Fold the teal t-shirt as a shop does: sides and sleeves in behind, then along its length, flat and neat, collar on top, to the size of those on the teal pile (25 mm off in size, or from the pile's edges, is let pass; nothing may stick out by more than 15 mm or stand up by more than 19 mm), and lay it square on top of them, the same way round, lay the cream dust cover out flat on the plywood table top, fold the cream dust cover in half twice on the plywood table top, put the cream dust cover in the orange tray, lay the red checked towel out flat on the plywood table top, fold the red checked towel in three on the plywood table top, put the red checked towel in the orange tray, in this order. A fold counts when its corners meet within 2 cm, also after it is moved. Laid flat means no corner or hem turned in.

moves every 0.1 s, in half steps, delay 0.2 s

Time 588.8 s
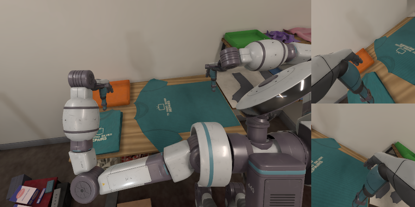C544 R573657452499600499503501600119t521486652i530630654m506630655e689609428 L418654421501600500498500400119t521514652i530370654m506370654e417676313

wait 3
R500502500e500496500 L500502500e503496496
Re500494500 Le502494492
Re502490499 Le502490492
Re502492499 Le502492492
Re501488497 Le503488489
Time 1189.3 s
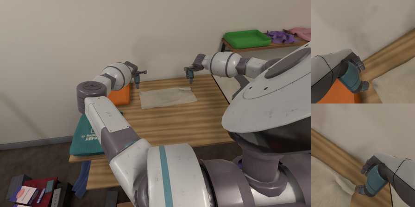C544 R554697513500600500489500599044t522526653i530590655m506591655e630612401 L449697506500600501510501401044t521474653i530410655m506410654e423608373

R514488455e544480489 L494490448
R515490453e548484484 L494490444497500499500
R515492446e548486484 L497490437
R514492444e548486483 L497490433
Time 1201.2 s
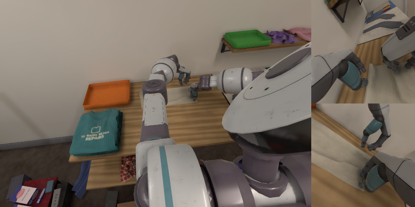C544 R557715480500600499490501600013t521541653i530574654m506575654e650616394 L543703511499600499418498443022t522463653i530421654m506421654e488627394

L519524496500494500500
Ri500501501 L513528499
Rm501501500 L507530501500498500500
L504528500
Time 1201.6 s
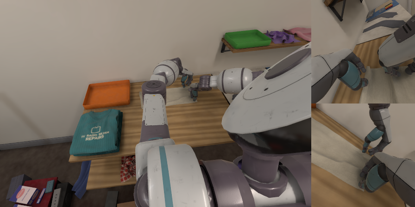C544 R557715480500600499490501600012t521541653i530574655m506575654e650616394 L547708510499600499420498439022t522463653i530421654m506421654e489628394

Ri500502500 L500524500
L501518502
Rm499500500 L501510502
Ri500502500
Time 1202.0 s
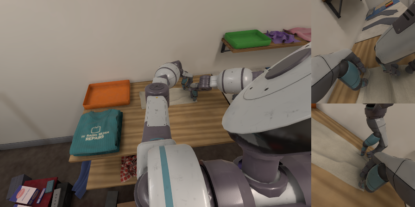C544 R557715480500600499490501600013t521541653i530574654m506575654e650616394 L548713510499600499421498439022t522463653i530421654m506421654e492631394

hold
Rm500499500
Ri500502501 Lt499500500
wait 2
Lt500499500
Ri501502501
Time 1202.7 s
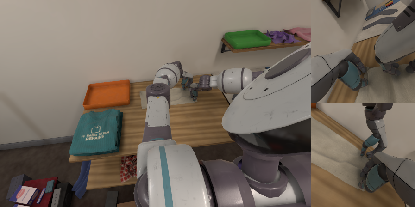C544 R557715480500600499490501599013t521541653i530574655m506574654e650616394 L548713510499600499421498439022t521463653i530421654m506421654e493631394

L500504500
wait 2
L499504503
Ri500503500
L500506500
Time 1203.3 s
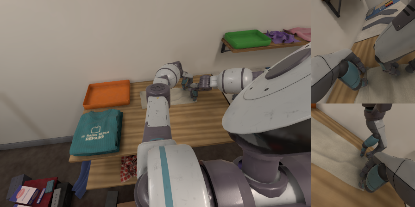C544 R557715480500600499490501600013t521541653i530574655m506574654e650616394 L548713510499600499421498439022t521463653i530421654m506421654e493631394

L500504500
Rm500501500
L501504502
Ri499502501
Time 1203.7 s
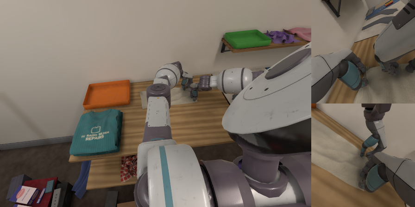C544 R557715480500600499490501600013t521541653i530575654m506574654e650616394 L548714510499600499421498439022t521463653i530421654m506421654e493631394

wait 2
Ri500502501
hold
L500504500t501500500
L500506500
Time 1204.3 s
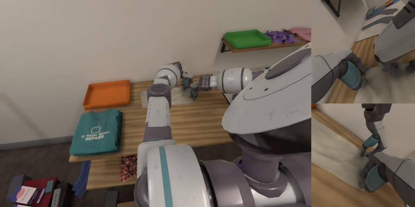C544 R557715480500600499490501599013t521541653i529575655m506575654e650616394 L548714510499600499421498439022t521463653i530421654m506421654e494632394

Ri501502501
hold
L499506503
Ri500502500 Lt499501500
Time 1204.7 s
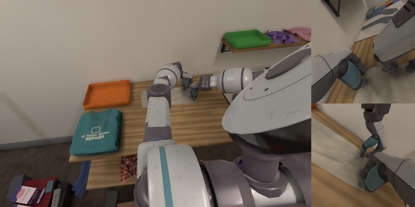C544 R557715480500600499490501600013t521541653i530575655m506575654e650616394 L548714510499600499421498439022t522463653i530421654m506421654e494632394

hold
hold
L500506500
hold
hold
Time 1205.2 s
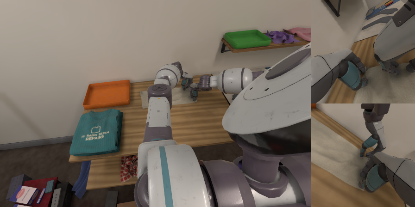C544 R557715480500600499490501600013t521541653i530575655m506575654e650616394 L547714510499600499421498439022t522463653i530421654m506421654e494632393

hold
R500504500
R501504497 Lt499501501
R502502495 Li500499501
R502502492
R502504492i500499500
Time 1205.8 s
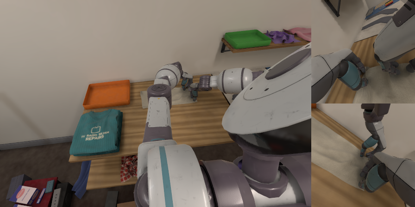C544 R557715479500600499490501599014t521541653i530576655m506575654e651616394 L548715510499600499421498439022t522463653i530421654m506421654e494632393

R502504492
R501502493 Lt498502500
R500502491i500499500
R501502493i500498500
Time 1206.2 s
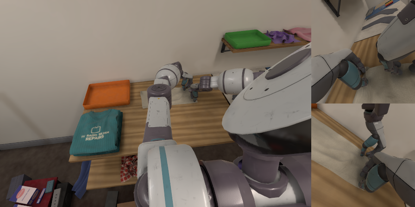C544 R557715477500600499490501600014t521541653i530576655m506575654e652617393 L548714510499600499421498439022t522463654i530421655m506421654e494632393

Lt499502500
Ri500498499
Li501499500
hold
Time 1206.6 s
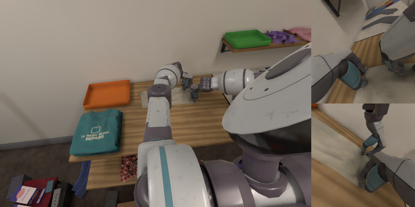C544 R557715476500600498490502600013t521541653i530574654m506575654e652617393 L548714510499600499421498439022t521463653i530421655m506421654e494632393

hold
Li500499500
R500502500
R501504497i500501500
R502504495 Li499499500
R501504493 Lt500501500
R500504491
R500504491
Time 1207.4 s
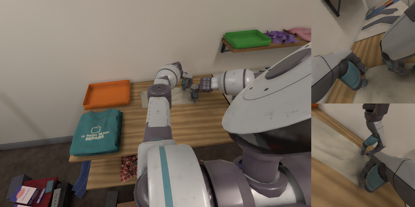C544 R557715475500600499490501600014t521541653i530575654m506575654e653617393 L548715510499600499421498439023t521464653i530421655m506421654e494632393

R501504493i500499500
R501504493
R502504495i500498500
hold
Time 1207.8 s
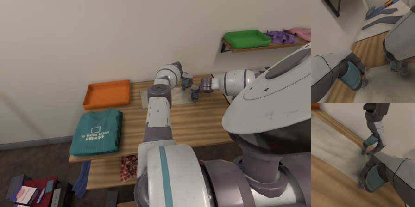C544 R557715474500600499490501599014t521541653i530576655m506575654e654617392 L548715510499600499421498439022t521463653i529421654m506421654e494632393

hold
Li501499500
Ri500497500
hold
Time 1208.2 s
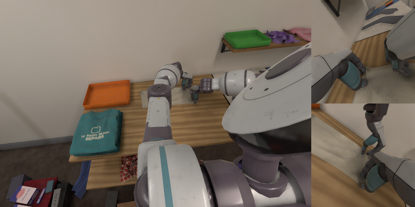C544 R557715473500600499490501599014t521541653i530575655m506575654e654617392 L547715510499600499421498439023t521464653i530421654m506421654e494632393

hold
Lt500499500
Ri500500499
L500500500
L501496502
Ri500501500 L499492503500498500500i499500501
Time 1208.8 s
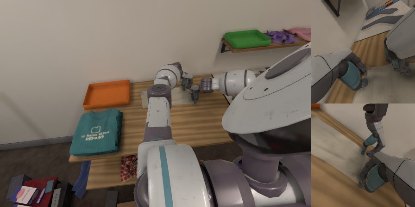C544 R557715473500600499490501599013t521541653i530573654m506575654e654617392 L547715510499600499421499439023t521463653i530421654m506421654e494632393

L498486505
Rm500499500 L497482506i500501500
L497476506
Ri500501501 L494474506
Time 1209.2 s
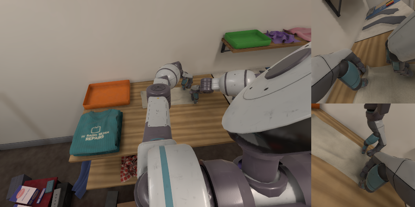C544 R557715473500600499490501599013t521541653i530574654m506575654e654617392 L547713511499600499421499438023t521463653i530420655m506421654e493631394

L494474506
L496480505
L497486504
Ri500502500 L497492504
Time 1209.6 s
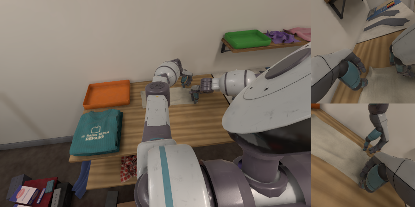C544 R557715473500600499490501599012t521541653i530574655m506574654e654617392 L546708512499600499421499438022t521463653i530421655m506421654e492628394

L499496503
Rm500501500
Ri500502501
hold
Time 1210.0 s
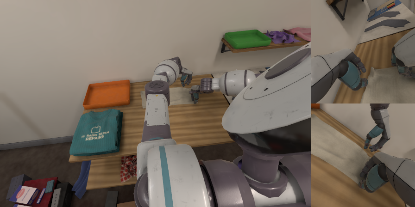C544 R557715473500600499490501599013t521541653i530574654m506574654e654617392 L546706512499600499421499439022t521463653i530421655m506421654e492628394

R502504499497500499500
R502502499495500498500i500503501
R502502499492500498500
R502502499490500499500
R502502499490500499500 L500500500
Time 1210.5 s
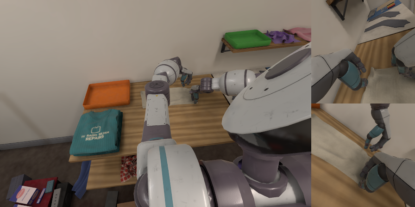C544 R557715473500600496490504599014t521541653i530575655m506575654e654616392 L546706512499600499421499438022t521463653i530421655m506421654e492628394

R501504497
R501502493i499500500
R500502491
R501502493i500499499
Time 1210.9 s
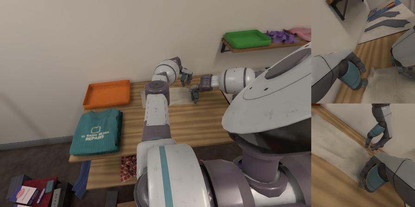C544 R558714472501600492490508599014t521541653i530577655m506575654e653616393 L546706512499600499421499438022t521463653i530421655m506421654e492628395

R501502493
Ri501498499
R501500497
Ri500499500
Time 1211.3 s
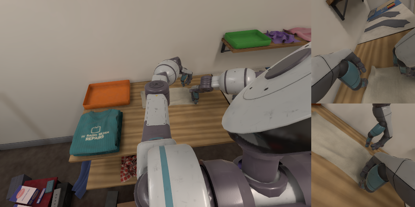C544 R558714471501600492490508599014t521541653i530575654m506575654e654616392 L546706512499600499421499439022t521463653i530421655m506421654e492628395

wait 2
L502504499
L503506498499502503500
L505510497497504504500
L508510498497506504500
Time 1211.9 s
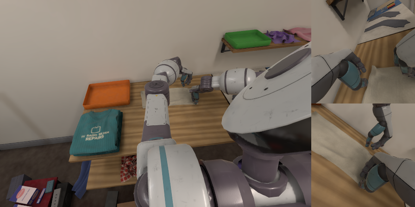C544 R558714471501600492490509599013t521541653i530574654m506575654e654616392 L546706512499600499421498439022t521463653i530421655m506421654e493628394

L507514496496508505500
L507514492497510506500
L508514489
L500514488499502503500
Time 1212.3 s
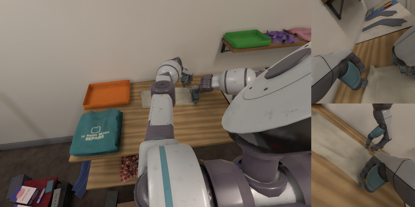C544 R558714471501600491490509599013t521541653i530574654m506575654e654616392 L547709511496600497418495443022t521463653i530421655m506421654e505628394

R497500499 L498514488
L499514487
L503512485
L505510484
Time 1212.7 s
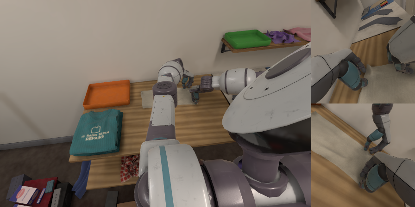C544 R558714470501600492490509599013t521541653i530574654m506575654e654616392 L548712509494600496417493444022t521463653i530421655m506421654e497630394

L502508483
L501506486
L500504488
L500504491
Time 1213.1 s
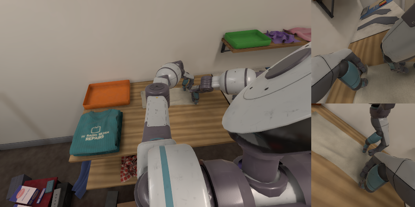C544 R558714470501600492490509599013t521541653i530574654m506575654e654616392 L548713506494600497417493444022t521463653i530421655m506421654e489631394

hold
hold
hold
hold
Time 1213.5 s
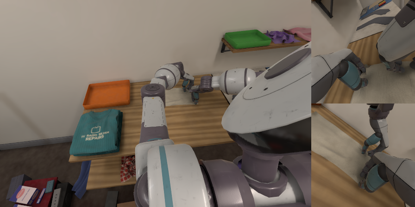C544 R558714470501600491490509599013t521541653i530574654m506575654e654616392 L548714504494600497417493444022t521463653i530421655m506421654e487631393

hold
L500502500
L500504500
L500506500
L500508500
L500508500
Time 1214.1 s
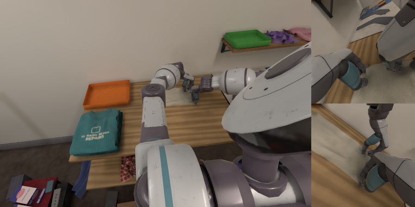C544 R558714470501600491490509599013t521541653i530574654m506575654e654616392 L548714504494600496417493444022t521463653i530421655m506421654e487631393

hold
hold
hold
Li499499500
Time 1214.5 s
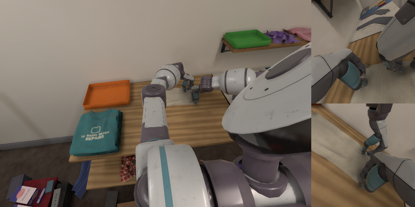C544 R558714470501600492490509599013t521541653i530574654m506575654e654616392 L549715504495600497417494444022t521463653i529422654m506421654e488632393

Li499498500
hold
Li500498501
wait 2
R500502500
R501502497 Li501497501
R502502495
R502502495
R499502494 Li500497501
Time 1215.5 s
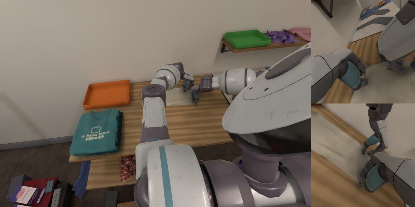C544 R558714470501600492490509599013t521541653i530574654m506575654e654616392 L548715504495600497417494444022t521463653i530421655m506421654e488632393

R499502494
R502502495
R503502496i500501501
R502502495
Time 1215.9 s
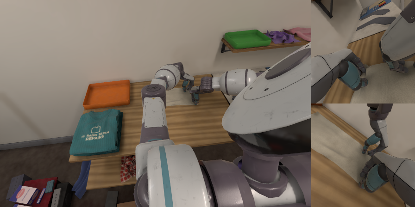C544 R558714468501600492490508599013t521541653i530574654m506575654e655616392 L548715504495600497417494444022t521463653i530421655m506421654e488632393

R502502495
R502504495
R501504497498500501500
Ri500499499 Li500497500
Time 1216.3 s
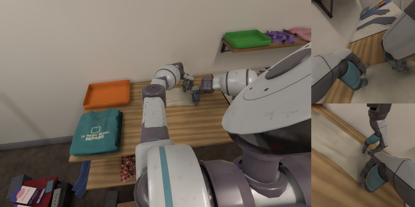C544 R558714467501600492490508599014t521541653i530576655m506575654e656616391 L548715504495600497417494444022t521463653i530421655m506421654e488632393

Ri500498499
Li500496501
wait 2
R499502498
R500502496
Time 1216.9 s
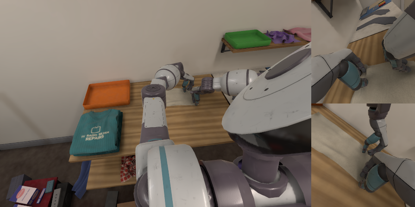C544 R558714467501600491490509599013t521541653i530574654m506575654e656616391 L548715504495600497417494444022t521463653i530421655m506421654e487632393

R500502496
R500502496
R501502497i501500500
R501502497
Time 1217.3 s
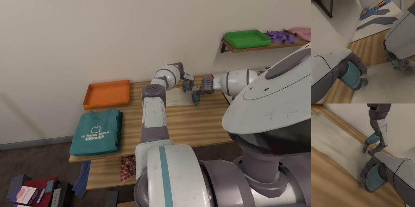C544 R558714466501600491490509599013t521541653i530574654m506575654e656616391 L548715504495600497417494444022t521463653i530421655m506421654e487632393

R501502497
R500502496
hold
Ri499500500
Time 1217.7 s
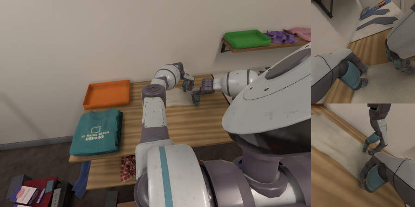C544 R558714465501600491490509599013t521541653i531575655m506575654e657616391 L548715504495600497417494444022t521463653i530421655m506421654e487632393

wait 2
R501502502 L500498500
R501500502 L501488502498500501500
R501490502502494499500 L499474503498502501500
R503476501503488501500 L498464501i500502499
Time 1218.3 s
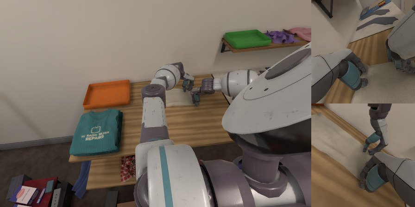C544 R558714465501600491490509599013t521541653i530574654m506575654e657616391 L548714504494600496417493444024t521463653i530418655m506421654e487631393

R503462501505476502500 L495462498502502499500i500503499
R504458500505468502500 L494468497502504499500
R503468501503464501500e524472489 L494478497501504497500
R504482503501462502500e517474493 L498486497
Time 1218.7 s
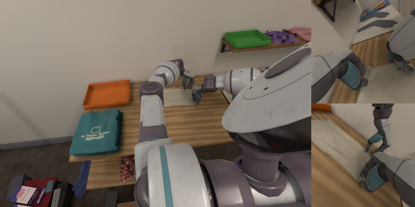C544 R559708465501600495475506597013t521541653i530575654m506575654e661613389 L547707504494600497416494446023t521463653i530420655m506421654e483628394

R505490504501462502500e511478496 L496492497499502498500
R504492503499462503500 L497492499500502500500
R504490503499462503500 L497492499500502500500
R504492503499462503500 L499490498502502499500
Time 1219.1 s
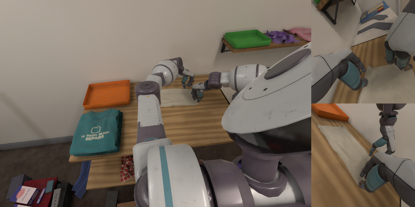C544 R559705466502600496450504587013t521541653i530575654m506575654e664608388 L547704504495600497415494447023t521463653i530420655m506421654e480627394

R505492504501462502500 L498492497
R503492505501462502500 L499492498499502498500
R504494503500460500500 L497496499499504498500
R505496504500460500500 L497496499
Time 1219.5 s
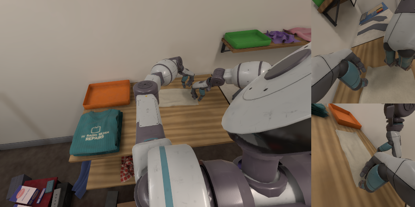C544 R560703467502600497429503570013t521541653i530575654m506575654e665606387 L547702503496600498414495448023t521463653i530420655m506421654e479626394

R505496504501462502500 L497496499
R503496505501462502500e496524500 L499494498500502500500
R502496503501462502500 L499496498
R500496504500460500500 L499498498502502499500
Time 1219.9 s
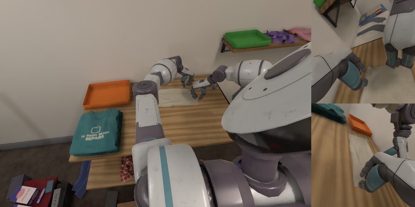C544 R561702467502600498412502548013t521541653i530575654m506575654e665610387 L546702503496600498413496450022t521463653i530420655m506421654e478626394

R504502503500460500500 L496502497502502499500
R501498506501460502500 L497500499500504500500
R500498504501462502500
R500500504498462501500e473518513 L501498497499502498500
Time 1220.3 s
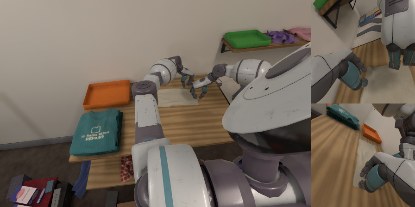C544 R561701468501600500403501522013t521541653i530575654m506575654e663616387 L546701503497600499413496452022t521463653i530420655m506421654e478626393

R502500503500466500500 L499498498501502497500
R500500504500470500500
R499500503500476500500 L502500499500502500500
R502500503500484500500
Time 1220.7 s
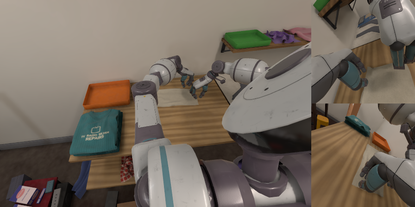C544 R561701469500600500400500498013t521541653i530575654m506575654e658620390 L546701503498600499412498453022t521463653i530420655m506421654e477627393

R501500502500492500500 L502500499
hold
hold
hold
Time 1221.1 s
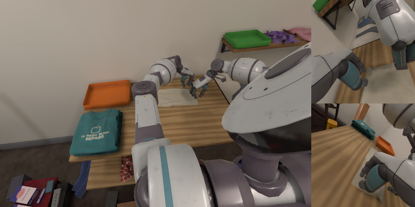C544 R561701469499600500400499490013t521541653i530575654m506575654e656621391 L546701503497600499412497453022t521463653i530420655m506421654e477627393

hold
hold
R502500499
R503500496 L500500496 B501500500
R501500493 L502500492 B503500500
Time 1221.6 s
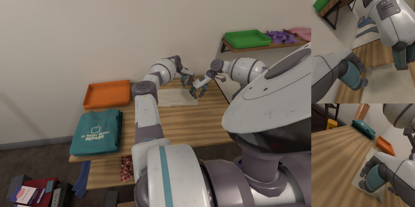C544 R561701469500600500400500490013t521541653i530575654m506575654e656621391 L546701503498600499412497453022t521463653i530420655m506421654e477627393

R501500490 L503502489 B505500501
R502502487 L503502489e483492498 B507500501
R506502485 L503502485 B508500501
R504500482 L504500482 B509500501
